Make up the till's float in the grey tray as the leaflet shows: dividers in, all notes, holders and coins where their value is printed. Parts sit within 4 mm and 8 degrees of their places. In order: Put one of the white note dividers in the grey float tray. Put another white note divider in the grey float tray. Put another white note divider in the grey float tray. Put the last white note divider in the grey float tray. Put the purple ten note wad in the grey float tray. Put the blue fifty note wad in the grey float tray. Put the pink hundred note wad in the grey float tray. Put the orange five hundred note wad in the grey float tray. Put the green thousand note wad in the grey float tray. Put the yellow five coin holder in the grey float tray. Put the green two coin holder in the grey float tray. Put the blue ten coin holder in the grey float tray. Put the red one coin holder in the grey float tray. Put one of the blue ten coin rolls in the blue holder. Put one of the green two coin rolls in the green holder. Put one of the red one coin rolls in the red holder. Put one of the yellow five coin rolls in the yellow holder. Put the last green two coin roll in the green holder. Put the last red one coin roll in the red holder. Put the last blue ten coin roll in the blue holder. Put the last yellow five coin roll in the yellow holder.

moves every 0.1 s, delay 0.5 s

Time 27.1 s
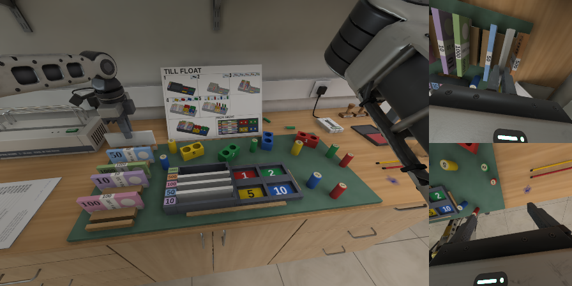C540 R618554333500600500599500514110e549504310 L428576354500600501487499599008e404514286

L553500479e521493508
L553502478e524495509
L552504479e526496509
L550505479e528496509
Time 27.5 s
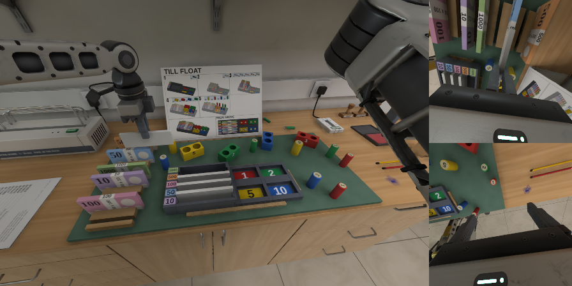C540 R618554333500600500599500514110e549504310 L448571346500600501488499599008e407509286

L545509482
L537512485
L522516491
L510517496
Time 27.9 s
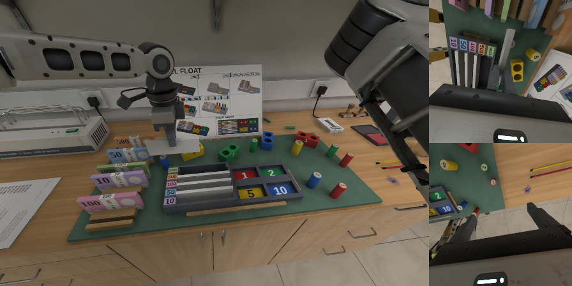C540 R618554333500600500599500514110e549504310 L471571336500600500487500599008e415506290

L502512499
hold
hold
hold
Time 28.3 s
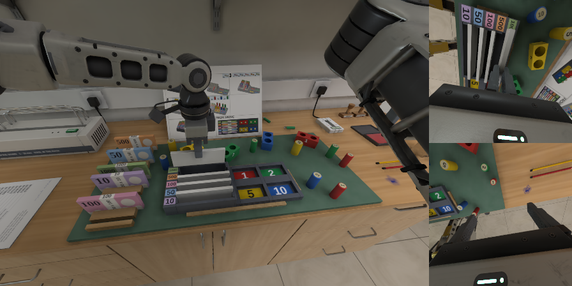C540 R618554333500600500599500514110e549504310 L489576329500600500488500599008e427506293

L500502500
L500505500
L500510500
L500514500
L500520500e504507503
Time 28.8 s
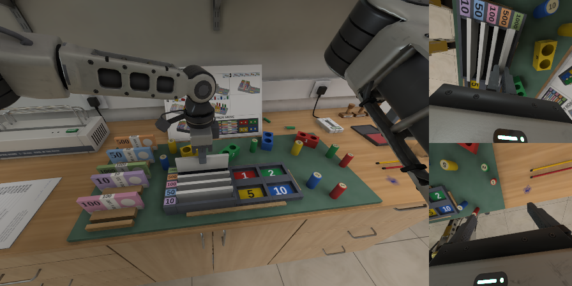C540 R618554333500600500599500514110e549504310 L490580329500600500488500599008e428508295

L501525500
L500519500
L500510500500500500510
L500503500500500500507
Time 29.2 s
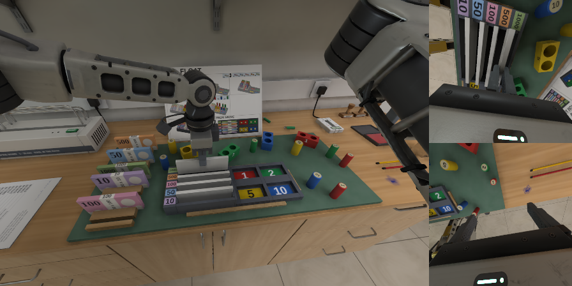C540 R618554333500600500599500514110e549504310 L490583329500600500487500599008e429509295

hold
L500498500
L499494500
L497484500
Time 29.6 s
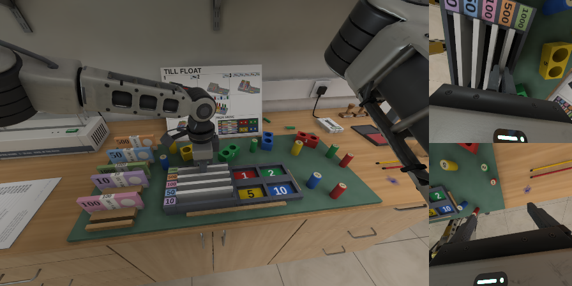C540 R618554333500600500599500514110e549504310 L490591329500600500488500599013e430513296

L493475499
L479475497
L463481495500500500508e467485486
L452486494e458487481
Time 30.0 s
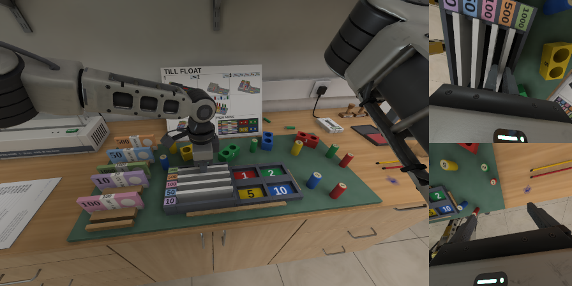C540 R618554333500600500599500514110e549504310 L490591329500600500488500599015e430514296

L448489493e456492478
L446492492e456497476
L445494492e457499473
L444497492e460501471
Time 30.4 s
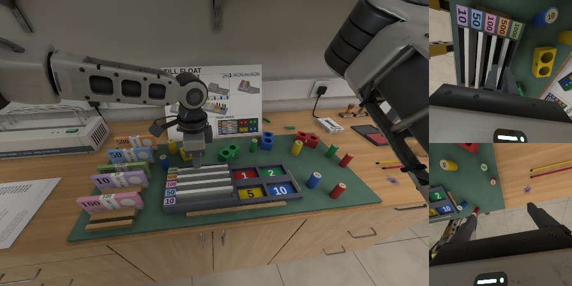C540 R618554333500600500599500514110e549504310 L483582328500600500488500599015e425509294

L445498493e463504470
L447501493e467505470
L451504493
L463511495
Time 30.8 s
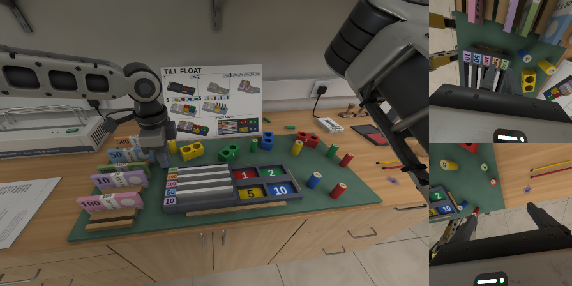C540 R618554333500600500599500514110e549504310 L461578325500600501488499599023e407505285

L477515497
L490511499
L497504500
hold
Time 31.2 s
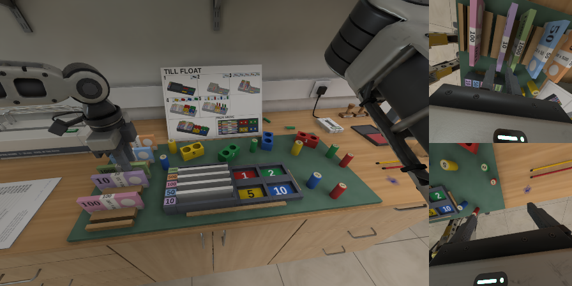C540 R618554333500600500599500514110e549504310 L438577322500600500488500599023e390507272

L500500500
L500501500
L500506500
L500511500
